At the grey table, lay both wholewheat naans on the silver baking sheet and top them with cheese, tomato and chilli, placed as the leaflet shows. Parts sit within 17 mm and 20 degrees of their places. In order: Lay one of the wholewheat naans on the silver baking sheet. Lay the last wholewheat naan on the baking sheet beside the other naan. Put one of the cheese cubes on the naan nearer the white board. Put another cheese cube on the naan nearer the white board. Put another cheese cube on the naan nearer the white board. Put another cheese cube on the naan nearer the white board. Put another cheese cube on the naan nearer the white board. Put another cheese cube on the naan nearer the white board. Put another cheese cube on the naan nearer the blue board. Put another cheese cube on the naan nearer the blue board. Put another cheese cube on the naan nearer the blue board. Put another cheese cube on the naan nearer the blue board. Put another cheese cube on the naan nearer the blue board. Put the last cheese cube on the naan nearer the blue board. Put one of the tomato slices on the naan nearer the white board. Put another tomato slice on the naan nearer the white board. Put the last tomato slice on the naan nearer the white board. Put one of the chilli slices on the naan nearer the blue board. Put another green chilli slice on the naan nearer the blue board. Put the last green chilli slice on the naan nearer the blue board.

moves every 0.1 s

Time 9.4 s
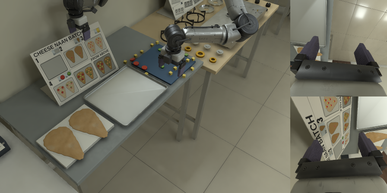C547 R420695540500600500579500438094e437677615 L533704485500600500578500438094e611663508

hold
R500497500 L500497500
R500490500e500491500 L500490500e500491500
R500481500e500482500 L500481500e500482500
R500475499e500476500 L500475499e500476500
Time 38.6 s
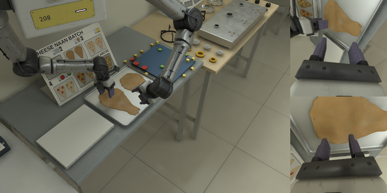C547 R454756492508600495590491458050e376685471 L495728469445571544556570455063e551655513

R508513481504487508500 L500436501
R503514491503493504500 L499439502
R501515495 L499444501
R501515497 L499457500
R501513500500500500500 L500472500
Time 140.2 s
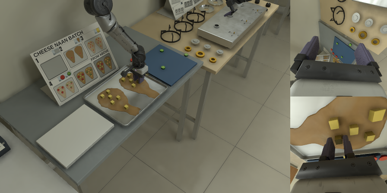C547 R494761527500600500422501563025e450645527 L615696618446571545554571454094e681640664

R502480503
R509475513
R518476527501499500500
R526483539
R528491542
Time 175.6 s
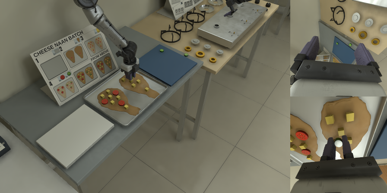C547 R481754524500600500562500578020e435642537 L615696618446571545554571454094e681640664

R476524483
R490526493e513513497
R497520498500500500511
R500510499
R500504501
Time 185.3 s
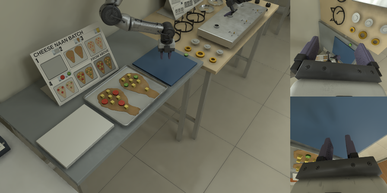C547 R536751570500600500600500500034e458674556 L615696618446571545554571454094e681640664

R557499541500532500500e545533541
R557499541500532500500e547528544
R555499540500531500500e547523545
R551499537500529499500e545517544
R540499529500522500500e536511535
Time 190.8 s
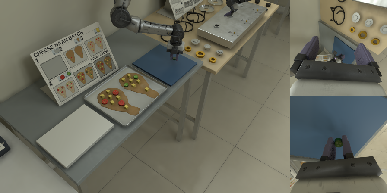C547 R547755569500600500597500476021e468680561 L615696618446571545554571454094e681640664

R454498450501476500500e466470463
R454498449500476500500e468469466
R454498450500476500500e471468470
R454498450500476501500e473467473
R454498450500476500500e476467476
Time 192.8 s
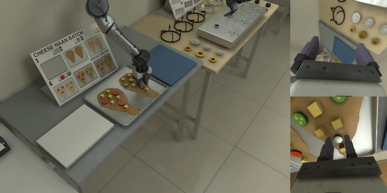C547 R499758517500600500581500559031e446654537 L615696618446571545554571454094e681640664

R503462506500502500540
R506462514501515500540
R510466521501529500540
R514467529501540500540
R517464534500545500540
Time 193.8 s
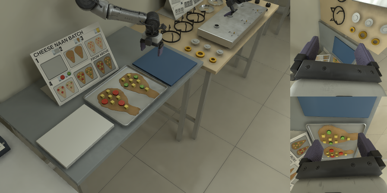C547 R512721544500600500585499447094e434649545 L615696618446571545554571454094e681640664

R509483518501523500500
R504492509501512500500
R502497503
hold
hold
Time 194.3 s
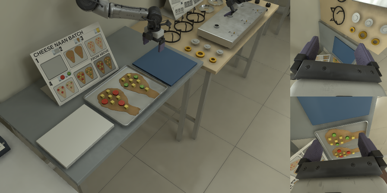C547 R514717548500600500576500435094e434651547 L615696618446571545554571454094e681640664

hold
hold
hold
hold
hold
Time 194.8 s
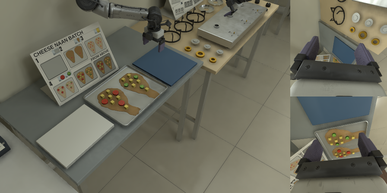C547 R514717548500600500576500435094e434651547 L615696618446571545554571454094e681640664

hold
hold
hold
hold
hold
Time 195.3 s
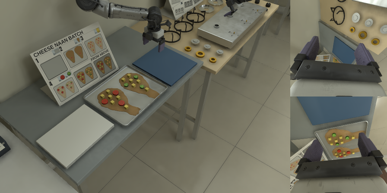C547 R514717548500600500576500435094e434651547 L615696618446571545554571454094e681640664

done
